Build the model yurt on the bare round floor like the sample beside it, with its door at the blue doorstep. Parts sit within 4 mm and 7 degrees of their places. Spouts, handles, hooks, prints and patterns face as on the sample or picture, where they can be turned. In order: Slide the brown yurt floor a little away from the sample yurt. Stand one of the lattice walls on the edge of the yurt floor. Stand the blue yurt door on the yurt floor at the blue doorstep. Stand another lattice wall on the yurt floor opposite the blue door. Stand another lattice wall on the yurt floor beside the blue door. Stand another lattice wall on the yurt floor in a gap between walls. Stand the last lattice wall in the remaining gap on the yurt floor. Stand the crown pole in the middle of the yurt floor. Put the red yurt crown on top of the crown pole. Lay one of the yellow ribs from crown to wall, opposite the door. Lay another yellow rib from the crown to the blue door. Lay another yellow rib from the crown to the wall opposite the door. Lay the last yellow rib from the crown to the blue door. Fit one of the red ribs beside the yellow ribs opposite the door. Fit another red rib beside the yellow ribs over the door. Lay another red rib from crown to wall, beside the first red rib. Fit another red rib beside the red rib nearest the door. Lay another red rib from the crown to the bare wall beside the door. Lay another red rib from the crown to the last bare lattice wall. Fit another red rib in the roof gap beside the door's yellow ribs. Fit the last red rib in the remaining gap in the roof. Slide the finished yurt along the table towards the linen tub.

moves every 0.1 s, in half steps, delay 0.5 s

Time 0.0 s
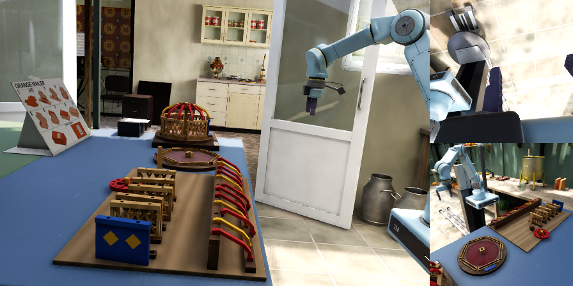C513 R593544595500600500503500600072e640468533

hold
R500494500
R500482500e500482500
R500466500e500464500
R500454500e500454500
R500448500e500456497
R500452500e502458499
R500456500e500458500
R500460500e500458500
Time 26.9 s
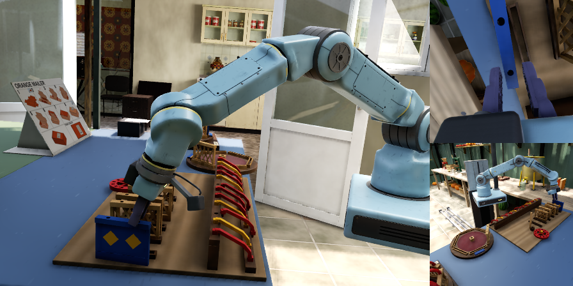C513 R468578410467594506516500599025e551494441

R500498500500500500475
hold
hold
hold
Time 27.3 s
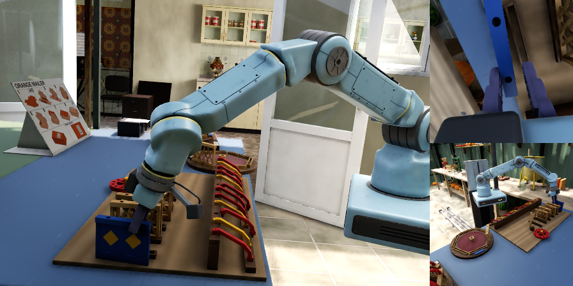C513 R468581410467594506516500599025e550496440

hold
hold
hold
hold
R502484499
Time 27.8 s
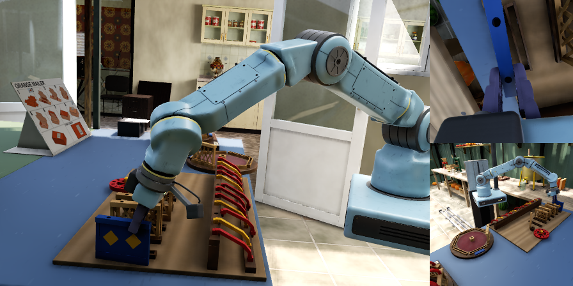C513 R468581410467594506516500599014e550496440

R502462499
R500436500
R500416503
R501396510500502500500
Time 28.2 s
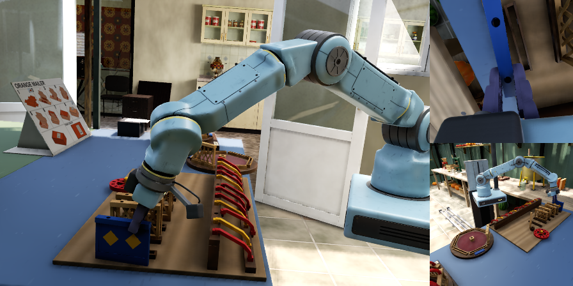C513 R468581410467594506516500599014e550496440

R503386521500506500500
R505396551500512500500
R506416580500518500500
R508444607500524500500
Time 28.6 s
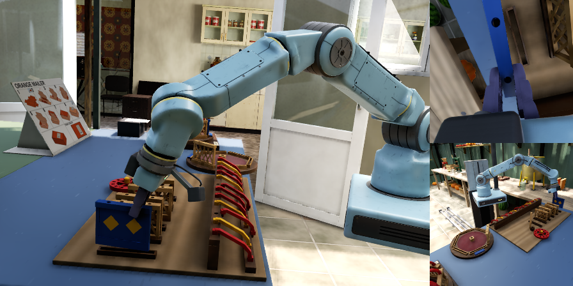C513 R468571410467594506516500599014e552492441

R510472621500528500500
R510490624500530500500
R509494630500532500500
R511498626502530499500
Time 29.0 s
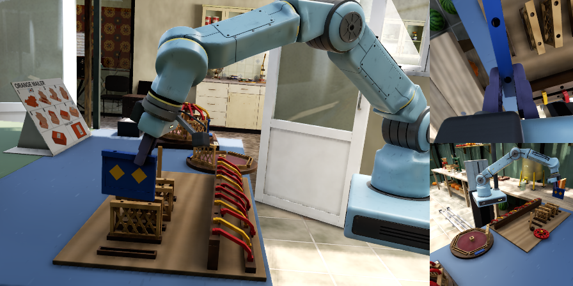C513 R469548418467594508522500597014e557480446

R511498628502530499500
R512498627500530500500
R511496628500530500500
R511498626500530500500
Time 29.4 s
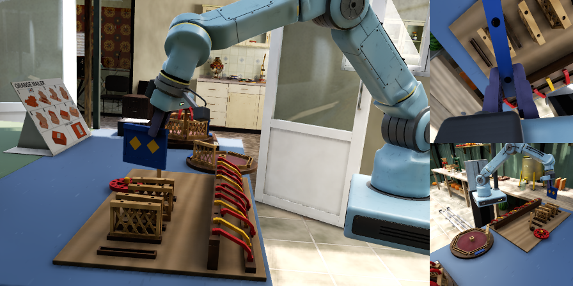C513 R471542444469594514543500590014e561468456

R511498628500530500500
R511496626500530500500
R511498628502532499500
R511498626502530499500
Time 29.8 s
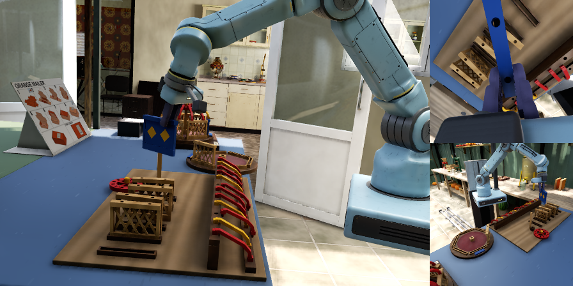C513 R473542472473594521562500578014e562462466

R511498628500530500500
R511496626500530500500
R510496624500530500500
R512498627501530502500
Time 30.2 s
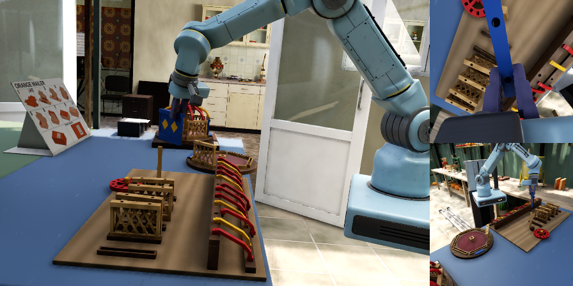C513 R476541503480594527580500560014e561460478

R512498630501530502500
R511496623500530500500
R511496626500530500500
R511498626500530500500
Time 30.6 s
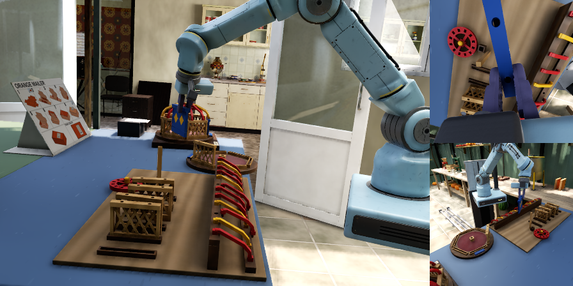C513 R478540531487594531592499540014e557462489

R511498626500530500500
R511498626502530499500
R513504624503530500500
R511524620501528502500
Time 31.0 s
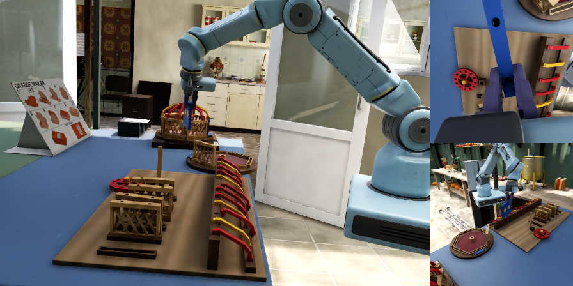C513 R481540555493594533598500521014e554467499

R509546611500526500500
R506576583500520500500
R503600553501512502500
R500598524501504502500
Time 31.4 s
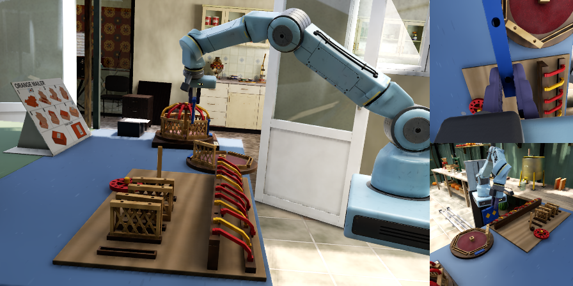C513 R483540583502594534600499498014e548477515

R499590508500502500500
R498572501
R499554498
R500532497
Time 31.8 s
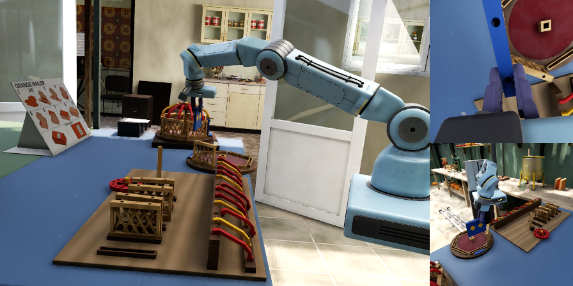C513 R485553604508594533598499480014e545497534

R500516500
hold
hold
hold
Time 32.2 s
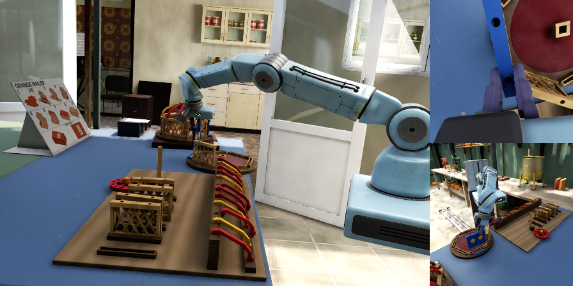C513 R485571606508594533598499479014e543507537

R500500500
R498504501
R498508501499500498500
R498512501
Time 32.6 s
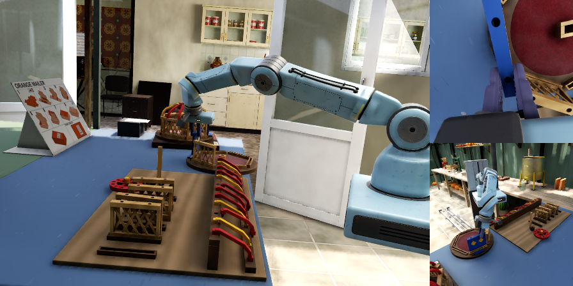C513 R485574606508594533598499479014e542508537

R500512500500500497500
R500510500
R500510500500500500500
R501512502
R500516500
R500500500
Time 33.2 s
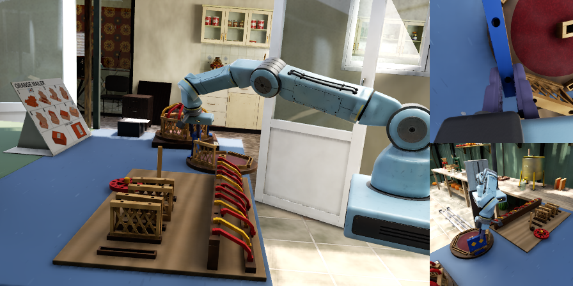C513 R485576606509594533598498479014e542511537

hold
hold
hold
hold
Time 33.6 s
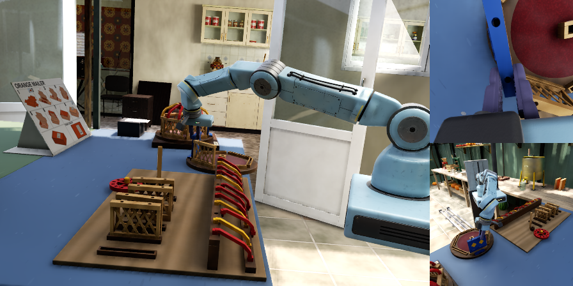C513 R485577606509594533598498479014e542512538

hold
R500494500
R503488500
R503486500
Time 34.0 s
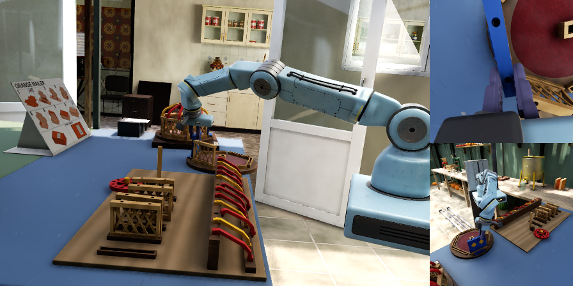C513 R485577606509594533598498479014e542512538

R503490500
R502494499
hold
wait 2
R498502501507500499500
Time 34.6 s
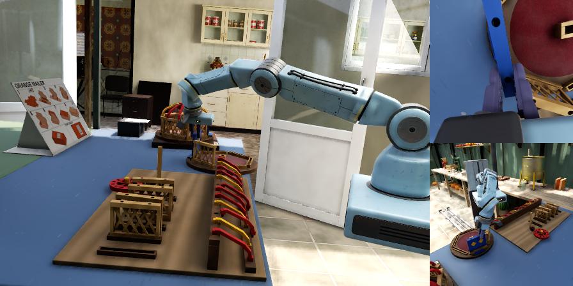C513 R485575606509594533598498479014e542510537

R497502500513500497500
R495502497515500495500
R495502497511500498500
R499502498507500499500
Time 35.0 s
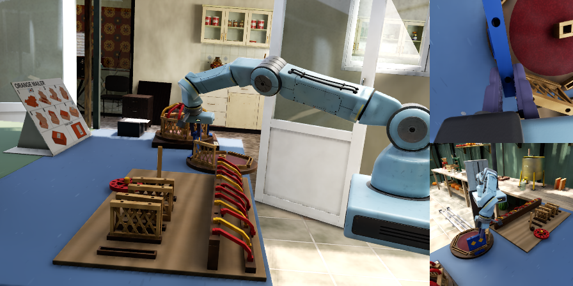C513 R486574606509594533598498479014e542509537

hold
hold
hold
R501502502
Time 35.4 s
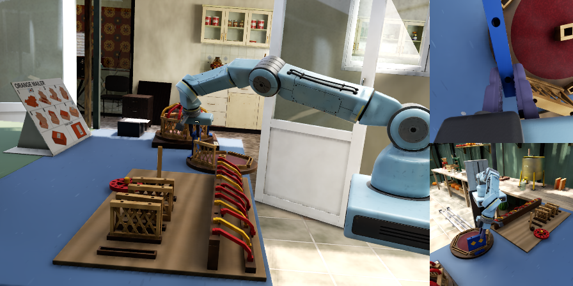C513 R485575606511591541598498479014e540509534

R501506502
R500512500
R500512500
R497508497
R499504493
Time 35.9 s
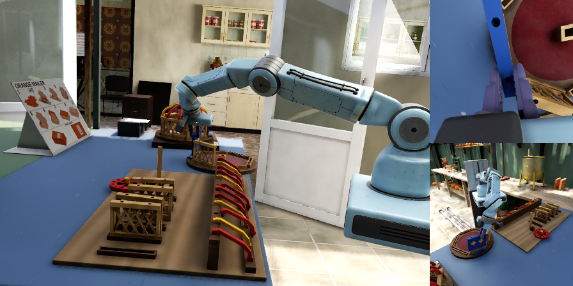C513 R485575606511590542598498479014e540509532

R498502489
R499500493497500500500
R500500500491500502500
R500502506487500503500
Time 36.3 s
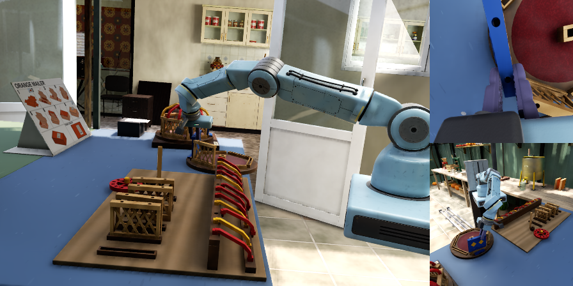C513 R485577606511590542598498479014e540510532

R502504509487500503500
R502506509489500502500
R502508506
R501510504
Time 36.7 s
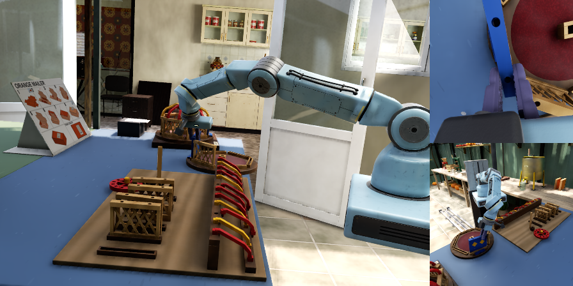C513 R485577604511590542598498479014e539510531

R501508502
hold
R501502502
hold
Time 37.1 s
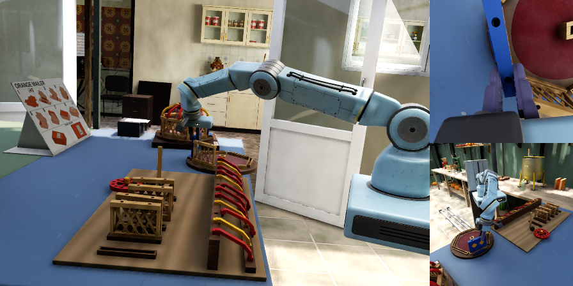C513 R485579606509594533598498480014e541512538

hold
R501502502500500500510
R501502502500500500508
hold
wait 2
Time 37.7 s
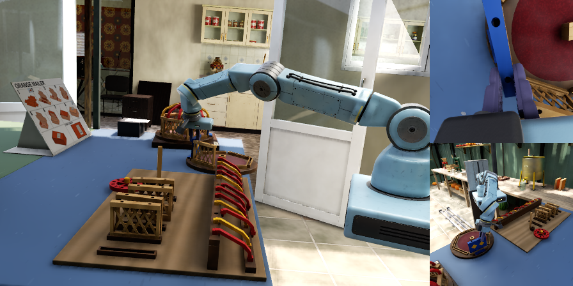C513 R485580606509594533598498479014e541513538

hold
R497492500
R496480501
R497464503
R499454496500502500500
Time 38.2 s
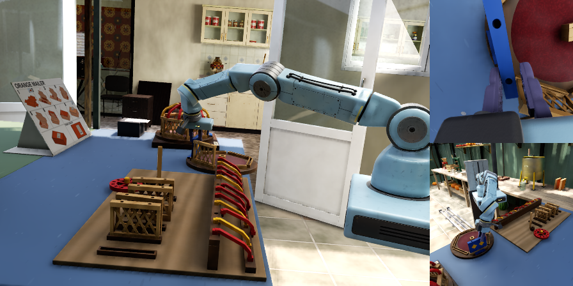C513 R485580606509594533598498479022e542513538

R494456466497510500500
R489466430494520502500
R484476402493530504500
R483482383491536502500
R480488377491538502500
